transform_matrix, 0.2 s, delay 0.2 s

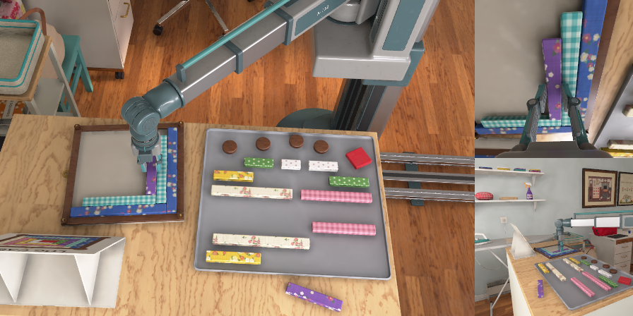R 603 537 35, 0 0 -100, -100 -9 0, 27. Camera 373 1256 1220, -1 -54 -84, -100 -3 3
matrix: 0.094 -0.996 0.004 0.603 -0.996 -0.094 -0.003 0.537 0.003 -0.004 -1.000 0.035; gripper: 0.027

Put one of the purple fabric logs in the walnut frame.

matrix: 0.094 -0.996 0.004 0.603 -0.996 -0.094 -0.003 0.537 0.003 -0.003 -1.000 0.035; gripper: 0.037
